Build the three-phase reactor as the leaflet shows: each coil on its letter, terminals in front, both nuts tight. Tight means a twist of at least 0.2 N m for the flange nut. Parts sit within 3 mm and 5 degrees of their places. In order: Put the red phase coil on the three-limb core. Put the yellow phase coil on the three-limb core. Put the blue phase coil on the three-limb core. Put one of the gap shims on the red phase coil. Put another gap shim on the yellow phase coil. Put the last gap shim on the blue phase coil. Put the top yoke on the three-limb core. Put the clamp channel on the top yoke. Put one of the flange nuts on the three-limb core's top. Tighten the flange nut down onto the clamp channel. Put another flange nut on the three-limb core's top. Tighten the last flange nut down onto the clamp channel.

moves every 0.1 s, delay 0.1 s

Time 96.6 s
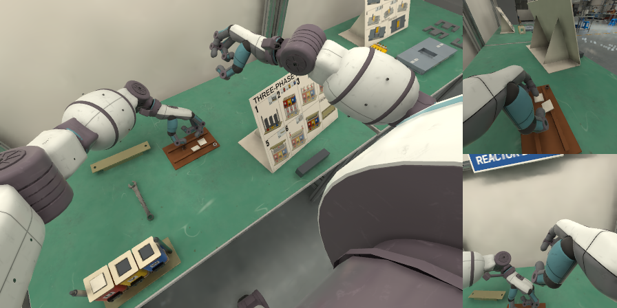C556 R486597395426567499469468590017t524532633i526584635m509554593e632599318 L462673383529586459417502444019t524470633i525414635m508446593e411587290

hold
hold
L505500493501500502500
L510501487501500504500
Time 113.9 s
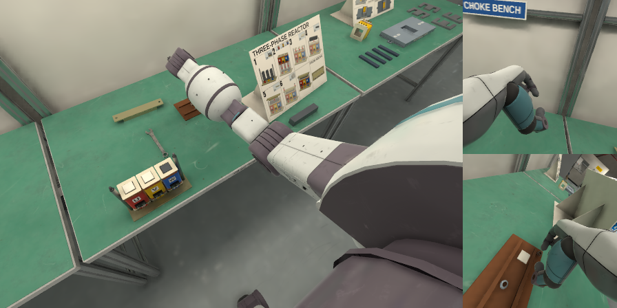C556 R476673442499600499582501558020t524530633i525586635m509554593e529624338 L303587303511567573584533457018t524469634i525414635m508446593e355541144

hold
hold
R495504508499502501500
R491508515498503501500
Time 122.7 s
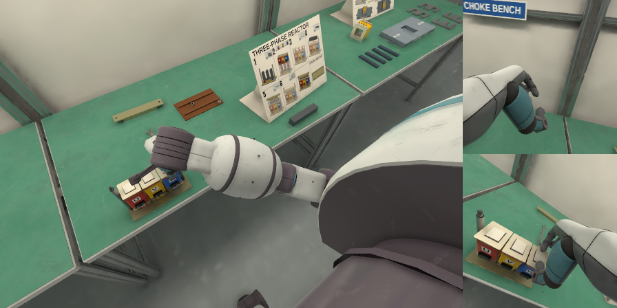C556 R448652341500600500444500583016t524532633i526582634m509555581e570641315 L303587303511567573584533457018t524469634i525414635m508446593e355541144

Ri499503500
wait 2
Ri500500501
Ri500499501
hold
R501498500i500499500
R501492500i500499500
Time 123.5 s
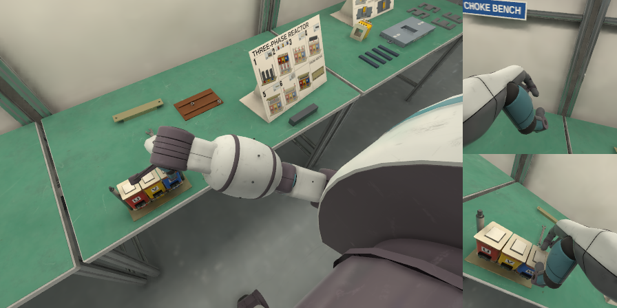C556 R448652341500600500444500583020t524530633i525586635m509555581e570641315 L303587303511567573584533457018t524469634i525414635m508446593e355541144

R500483500m500500502
R499476500m500499507
R500475500t500501500m500500508
R500478500i500501500m500500508
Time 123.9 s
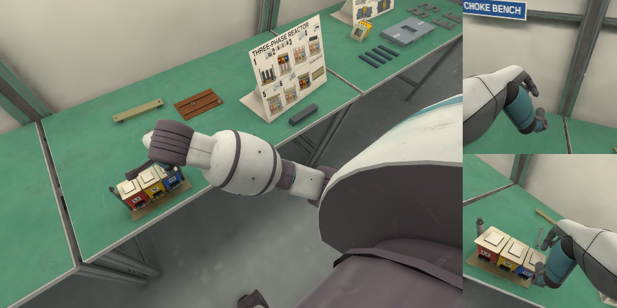C556 R448646341499600500444499583019t524530633i525585635m509554583e568640317 L303587303511567573584533457018t524469634i525414635m508446593e355541144

R500484500m500500505
R500492500m500500504
hold
hold
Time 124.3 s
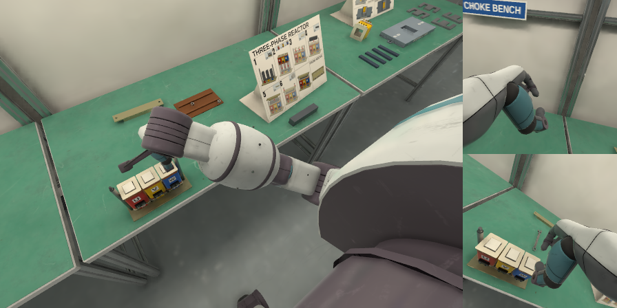C556 R448639341500600500444500583018t524531633i525586635m509554592e565639319 L303587303511567573584533457018t524469634i525414635m508446593e355541144

hold
Rt500498503i499503505m500500503
Rt500488513i499515515m499504521
Rt501475520i501531519m497528549
Rt499466516i502534513m497558556
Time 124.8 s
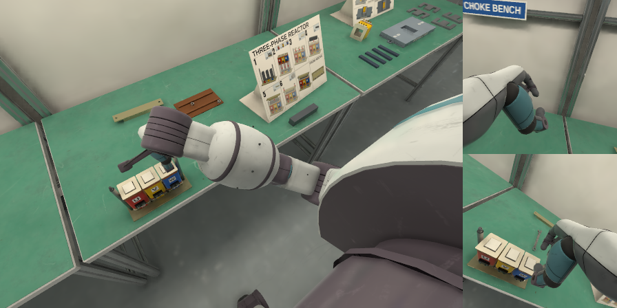C556 R448639341500600500444500583030t524525641i524595646m508555605e565639319 L303587303511567573584533457018t524469634i525414635m508446593e355541144

Rt498468507i506527504m498570539
Rt497479500m500551514
Ri503506499m501525501
Rt499496499
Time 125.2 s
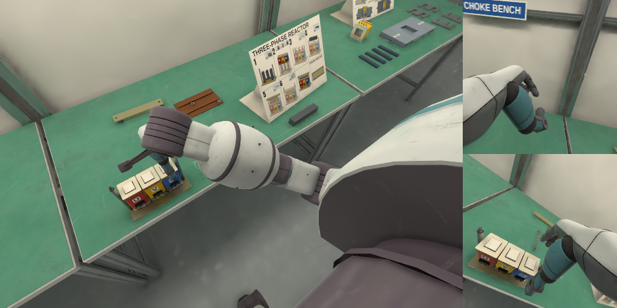C556 R448639341500600500444500583118t522488653i529629654m506625655e565639319 L303587303511567573584533457018t524469634i525414635m508446593e355541144

Rt500502501i500496501m500499500
R506501504t500505501i500492501m500494500
R515502509t500509501i500490501m500490500
R528503517499499501500t500510501i500494499m500489500e536490504
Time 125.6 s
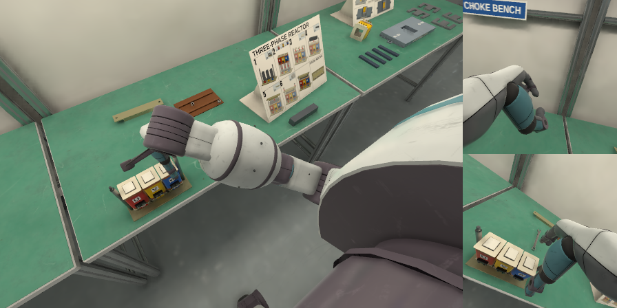C556 R450639342500600500444500583111t522491653i529620656m506625655e566639319 L303587303511567573584533457018t524469634i525414635m508446593e355541144

R540504525t499511500m500489500e551484503
R549505532498500503500t499511500i500496499m500489500e563480498
R555506535497500505500t500510500i500493500m500489500e571474494
R557507535497499505500t500510500i500490500m500489500
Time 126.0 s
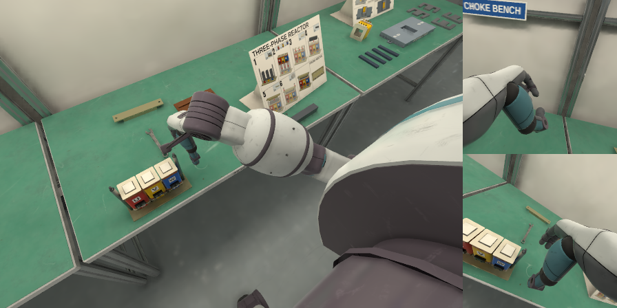C556 R467641354497600498443500582088t521504653i529615655m506611655e586633320 L303587303511567573584533457018t524469634i525414635m508446593e355541144

R557506536496499506500t500510500i500490500m500489500
R557506537496499507500t500509500i500490500m500489500
R558507537496500507500t500509500i500490500m500495500
R558507536496500506500t500508500i500490500m500495500e552460482
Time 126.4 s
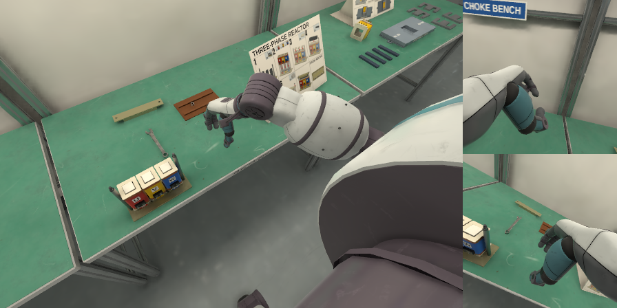C556 R492643370488599492442499581064t521515654i529602655m506598655e617617316 L303587303511567573584533457018t524469634i525414635m508446593e355541144

R557508536496499506500t500501500i500499500m500498500e544463482
R557508537496499506500t500498500i500499500m500499500e536466484
R557508537495500506500t500500499i500498500m500499500e529471486
R557508537495500507500i500497500e522478487
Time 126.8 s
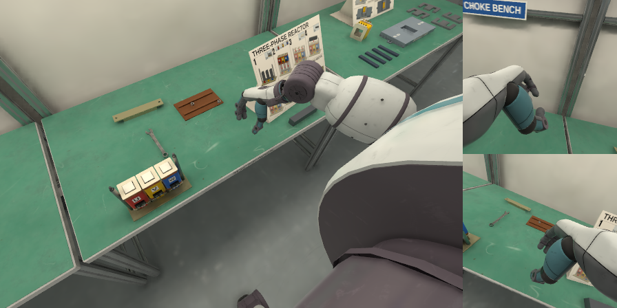C556 R516646386479597485441499580058t521518654i529597655m506595655e637601309 L303587303511567573584533457018t524469634i525414635m508446593e355541144

R557510536496499506500t500506499i500496499m500498499e515486489
R557509536496499506500t500502501i500499500m500499500e508493492
R557509536495499506500t500501501e502500496
R557511535495499506500m500501500
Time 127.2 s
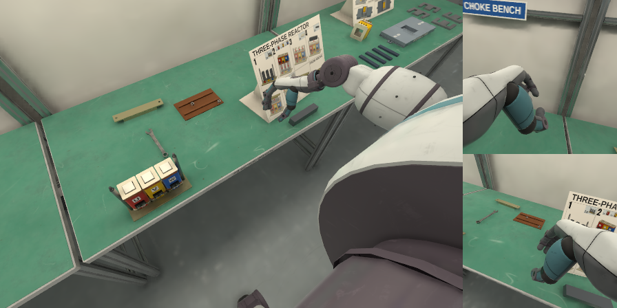C556 R540649402469593479440498580051t521522653i529594655m506594654e644594305 L303587303511567573584533457018t524469634i525414635m508446593e355541144

R556512535496500505500
R555511536496500505500
R554513535496499504500
R550515533498499502500
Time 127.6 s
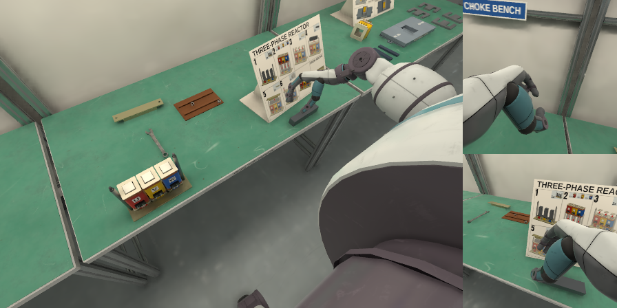C556 R564653417461588472439498579052t521522654i529594655m506595654e641597306 L303587303511567573584533457018t524469634i525414635m508446593e355541144

R545515530499500501500
R533515521499500500500
R520514513
R509510506
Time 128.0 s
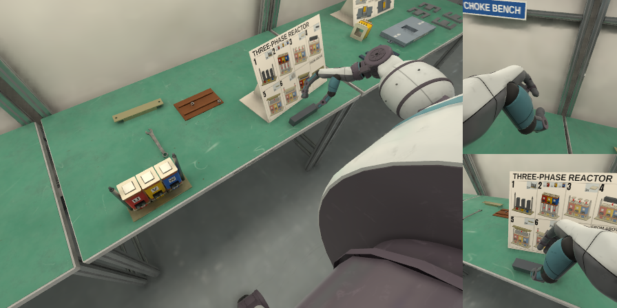C556 R581659429458586470439497579052t521522654i529594655m506595654e634599315 L303587303511567573584533457018t524469634i525414635m508446593e355541144

hold
hold
R497508497
R493516495
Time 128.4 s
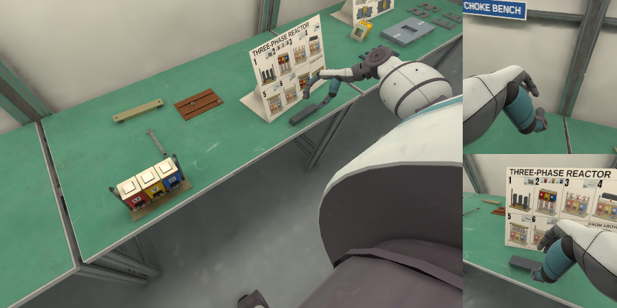C556 R583661430459586471439498579052t521522654i529594655m506595654e633600317 L303587303511567573584533457018t524469634i525414635m508446593e355541144

R491523494e495508497
R490524494
R492522495
R494518495
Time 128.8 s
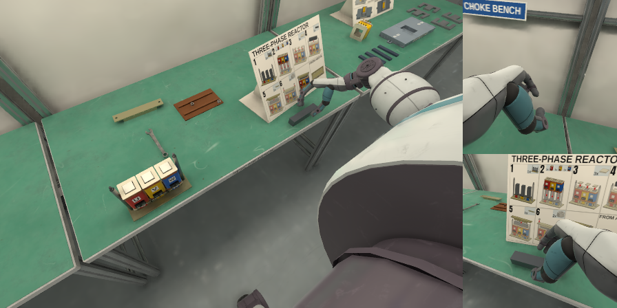C556 R578672428460587470438498579052t521522654i529594655m506595654e630604316 L303587303511567573584533457018t524469634i525414635m508446593e355541144

R496511497
R498508498
R499505499
hold
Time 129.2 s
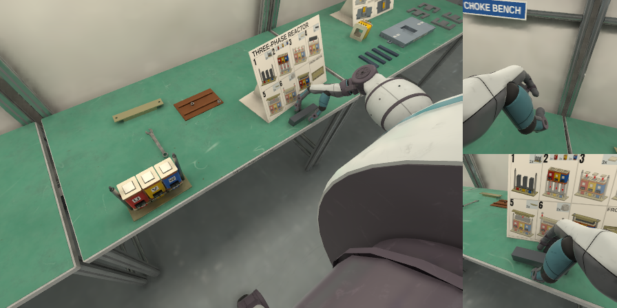C556 R577676426459587471439498579052t521522654i529594655m506594654e629607315 L303587303511567573584533457018t524469634i525414635m508446593e355541144

Rt500503500i500497500m500499501
Rt500506500i500494500m500496501
Rt500509500i500491500m500493501
R500501499t500511500i500489500m500490500
Rt500512500i500489500m500488500
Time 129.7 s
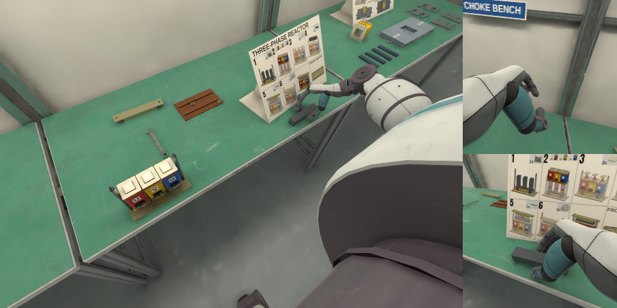C556 R577676427459587471439498579043t521527654i529589655m506592655e629607315 L303587303511567573584533457018t524469634i525414635m508446593e355541144

Rt500512500i500493500m500487500
Rt500500499i500498499m499499499
Rt501509496i500491497m500500498
Rt502521492i500484494m500497496
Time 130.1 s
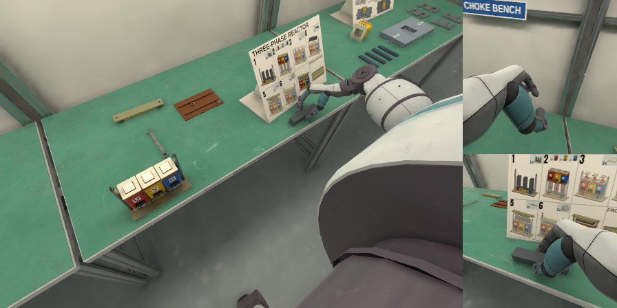C556 R577676427459587471439498579027t521535654i529582656m506582656e629607315 L303588303511567573584533457018t524469634i525414635m508446593e355541144

Rt503528490i500478493m500493497
Rt502524492i500481494m500494498
Rt502525492i500479494m500494499
Rt503526491i499478493m500493498
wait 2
R500496500
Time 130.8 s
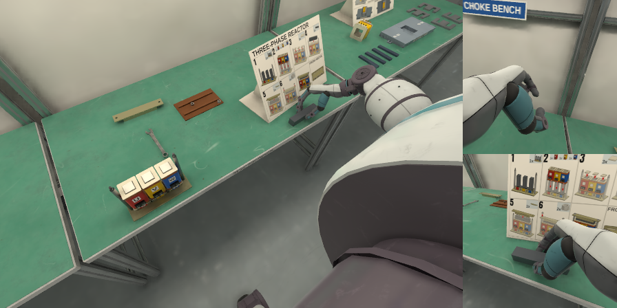C556 R577676426459587471439498579024t522537652i529581655m506582653e629607315 L303587303511567573584533457018t524469634i525414635m508446593e355541144

R500491500
R499484499
R495476497
R486466491
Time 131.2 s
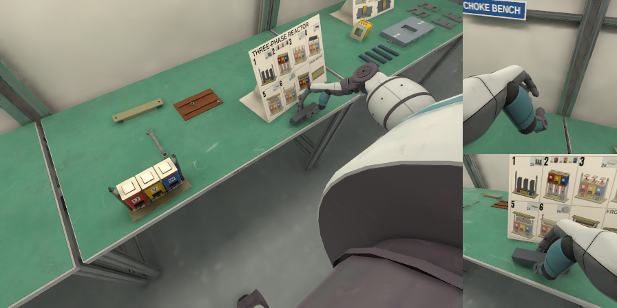C556 R576673425460587470439498579024t520536652i529580655m506582654e630606313 L303587303511567573584533457018t524469634i525414635m508446593e355541144

R475462484
R464462477e519487485
R457466472e517488485
R453468470e515488487
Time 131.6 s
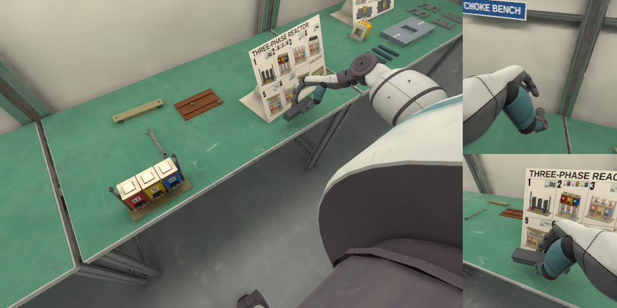C556 R564659417460587471439499579024t520536652i529580655m506582654e637601308 L303587303511567573584533457018t524469634i525414635m508446593e355541144

R452468469e512490490
R452471468e509492493
R451473468500501501500e506493496
R450473468e504492500
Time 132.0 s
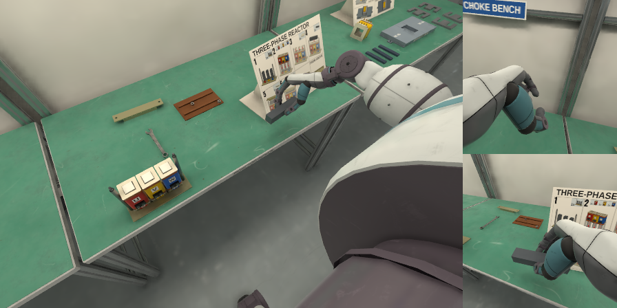C556 R543647403460587471439499579024t520536652i529580655m506582654e643596304 L303587303511567573584533457018t524469634i525414635m508446593e355541144

R450475468e502492505
R450476468e500494508
R450476467t506527491e497496511
R450476467499501501500e494498513
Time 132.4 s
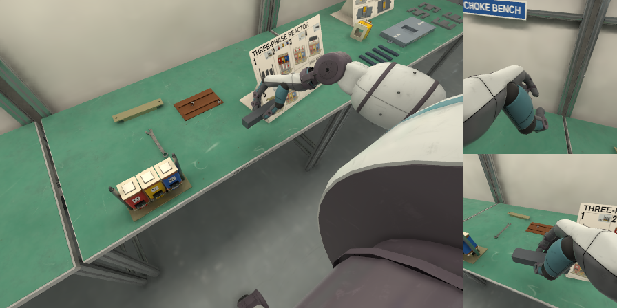C556 R521637388460587471439499579024t520536652i529580655m506582654e644593306 L303587303511567573584533457018t524469634i525414635m508446593e355541144

R450476467e490502516
R450477468
R449479467
R448479467
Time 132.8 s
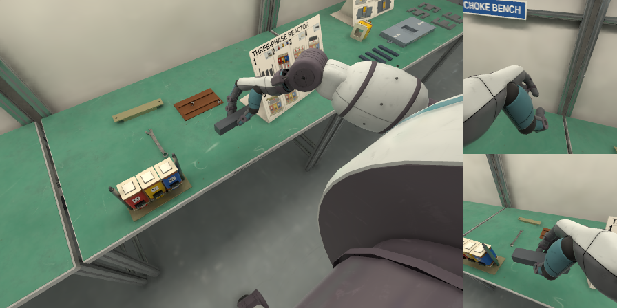C556 R500629374460587470440499580024t520536652i529580655m506582654e639593313 L303587303511567573584532457018t524469634i525414635m508446593e355541144

R449481467
R449483467e459537516
R448484466501501501500e452541514
R447487465
